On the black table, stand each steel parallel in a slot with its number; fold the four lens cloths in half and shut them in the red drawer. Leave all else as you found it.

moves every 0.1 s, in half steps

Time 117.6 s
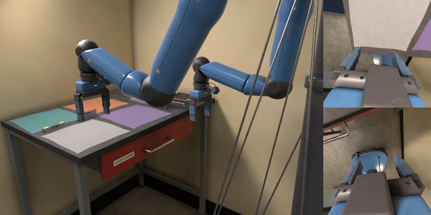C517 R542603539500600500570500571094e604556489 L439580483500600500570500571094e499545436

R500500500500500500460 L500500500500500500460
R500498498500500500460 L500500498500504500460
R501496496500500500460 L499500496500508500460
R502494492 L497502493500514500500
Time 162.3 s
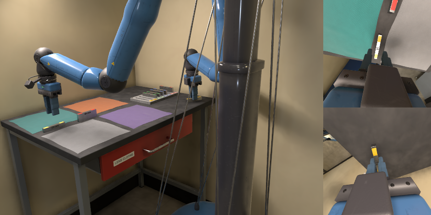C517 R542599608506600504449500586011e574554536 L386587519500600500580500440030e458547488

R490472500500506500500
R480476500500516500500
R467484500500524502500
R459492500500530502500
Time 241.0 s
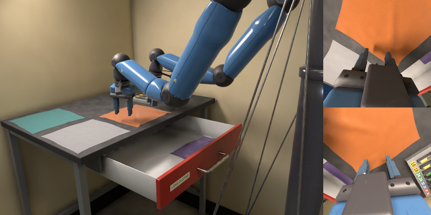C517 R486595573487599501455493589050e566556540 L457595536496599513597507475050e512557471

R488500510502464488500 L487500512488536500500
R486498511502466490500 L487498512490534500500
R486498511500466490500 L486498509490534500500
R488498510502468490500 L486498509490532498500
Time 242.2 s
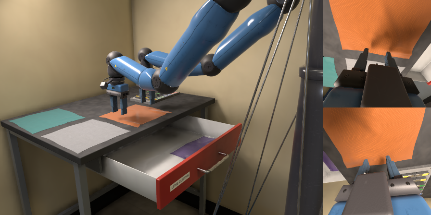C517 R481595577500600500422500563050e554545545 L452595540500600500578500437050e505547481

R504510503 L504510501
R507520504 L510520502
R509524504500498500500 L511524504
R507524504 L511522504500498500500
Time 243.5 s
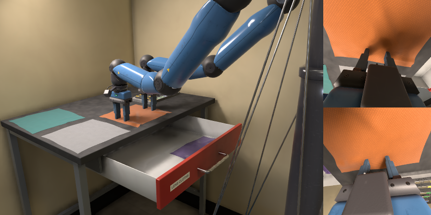C517 R483603578500600500421500562046e556546545 L454603541500600500579500438046e506549481

R500502500500500500493 L500502500500500500493
hold
hold
R500502500500500500504
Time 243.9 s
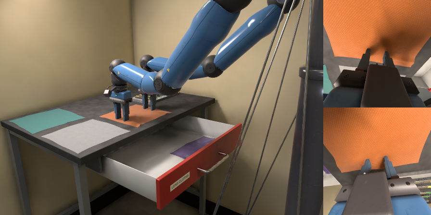C517 R483603578500600500421500562040e556546545 L454603541500600500579500439039e506549481

hold
hold
R500502500500500500497 L500502500500500500497
hold
hold
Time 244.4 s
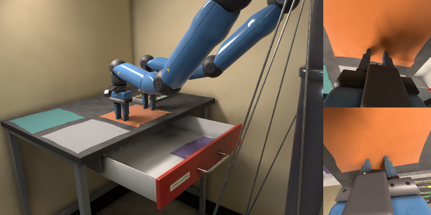C517 R483603578500600500421500562039e556546545 L454603541500600500579500439036e506549481

hold
hold
hold
R500502500500500500495 L500502500500500500495
hold
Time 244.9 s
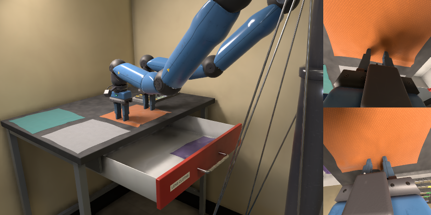C517 R483603578500600500421500562032e556546545 L454603541500600500579500439036e506549481

hold
hold
hold
hold
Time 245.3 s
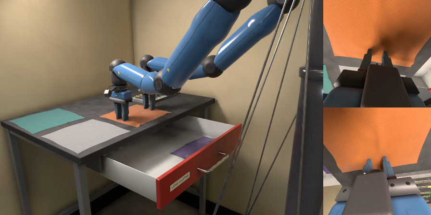C517 R483603578500600500421500562032e556546545 L454603541500600500579500439032e507549481

R500502500500500500496 L498502500500500500496
hold
R500502500500500500496
hold
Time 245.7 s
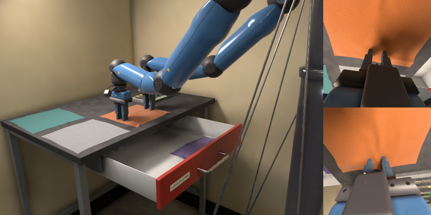C517 R483603578500600500421500562029e556546545 L454603541500600500579500439028e506549481

R500502502500500500495 L500502500500500500495
hold
hold
hold
R502502500500500500496 L498502498500500500496
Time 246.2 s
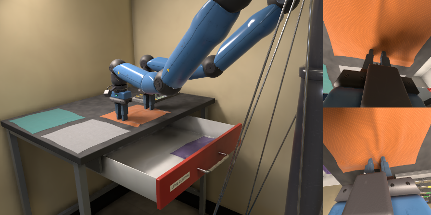C517 R483603578500600500421500562020e556546545 L454603541500600500579500439020e506549481

hold
hold
hold
R500502500500500500495 L500502500500500500496
hold
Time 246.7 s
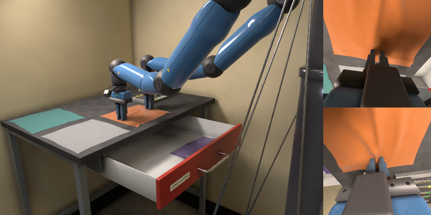C517 R483603579500600500421500562015e556547545 L454603541500600500579500439016e506549481

hold
hold
R500502500500500500496 L500502500500500500495
hold
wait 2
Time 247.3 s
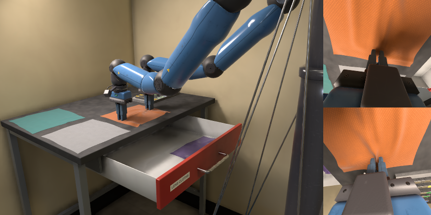C517 R483603578500600500421500562012e556547545 L454603541500600500579500439011e507549481

R502502502500500500497 L498502500500500500497
hold
L500502500500500500503
R500502500
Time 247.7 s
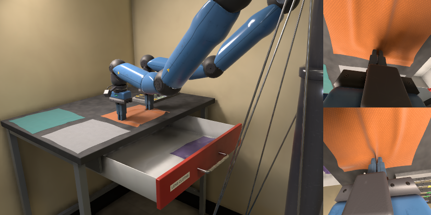C517 R483603579500600500421500562007e556547545 L454603541500600500579500439006e506549481

R500502500500500498497 L498502500500500500497
L498502500500500500497
R500502500500500500505
hold
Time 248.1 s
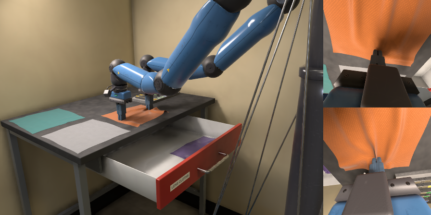C517 R483603579500600500421500562002e556546545 L454603541500600500579500439000e506549481

L500502498500500500507
hold
hold
hold
R502502500500500500495 L500504500500500500495
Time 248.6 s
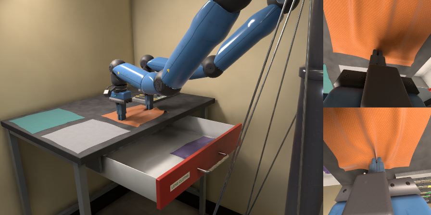C517 R483603579500600500421500562004e556546545 L454603541500600500579500439004e507549481

hold
hold
hold
hold
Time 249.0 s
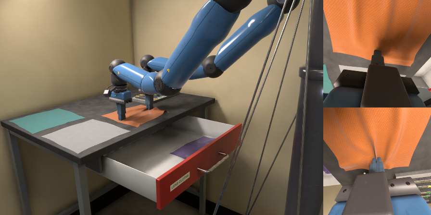C517 R483603579500600500421500562002e556547545 L454603541500600500579500439000e507549481

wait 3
L500498500
L500494500500500500530
L500490500
L500490500500500500540
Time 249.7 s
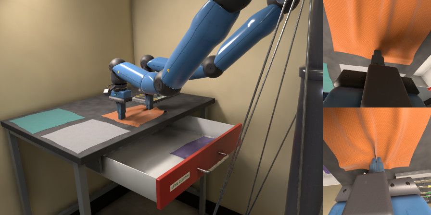C517 R483603579500600500421500562002e556547545 L454602541500600500579500439000e507549481

L502492502500500500540
L501496506500500500540
L501498504500500500540
L502500502500500500527
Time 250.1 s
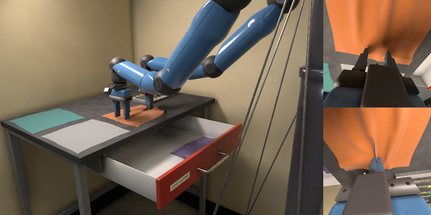C517 R483603579500600500421500562002e556547545 L454601541500600500579500439056e506549481

L502504500
L500506500
L500508500
L500508500
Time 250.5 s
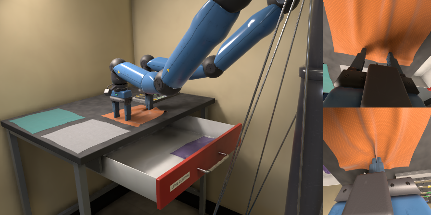C517 R483603579500600500421500562002e556547545 L454603542500600500579500439062e507549481

L500508500
L500508500
hold
hold
L500504500500500500490
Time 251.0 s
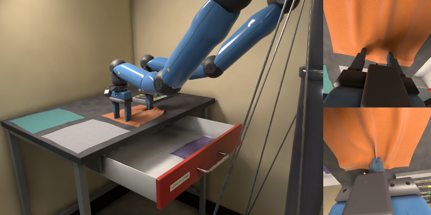C517 R483603579500600500421500562002e556547545 L454603541500600500579500439062e507549481

L500504500500500500490
L500504500500500500490
hold
hold
hold
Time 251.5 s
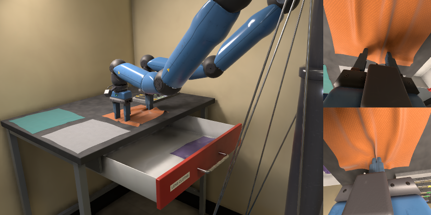C517 R483603579500600500421500562002e556547545 L454603541500600500579500439052e507549481

L500504500500500500490
L500504500500500500490
L500504500500500500503
hold
L500504500500500500493
hold
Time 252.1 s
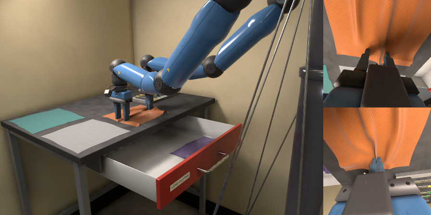C517 R483603579500600500421500562002e556547545 L454603542500600500579500439045e507549481

L500504500500500500490
L500504500500500500490
hold
L500504500500500500503
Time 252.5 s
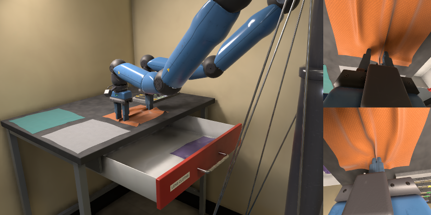C517 R483603579500600500421500562002e556547545 L454603542500600500579500439036e507549481

L500504500500500500492
L500504498500500498490
L500504498500500498490
L500504500500500500490
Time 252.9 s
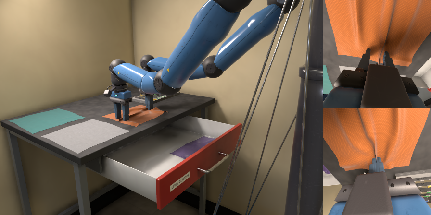C517 R483603579500600500421500562002e556547545 L454603542500600500579500439033e506549481

hold
hold
L500504500500500500490
L500504500500500500490
L502504498500500500490
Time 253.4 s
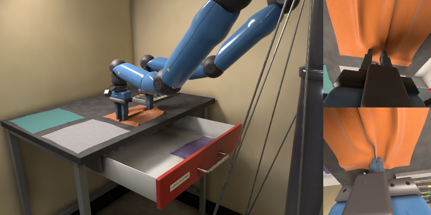C517 R483603579500600500421500562002e556547545 L454603542500600500579500439023e506549481

L500504498500500500490
L500504500500500500504
L500504500500500500494
hold
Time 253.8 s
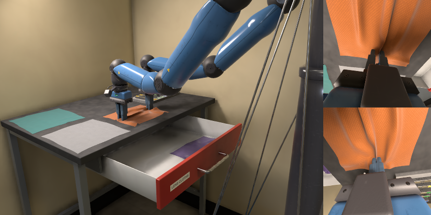C517 R483603579500600500421500562002e556547545 L454603541500600500579500439014e507549481

L500504500500500500493
L500504500500500498490
L500504500500500500496
L498504500500500500504
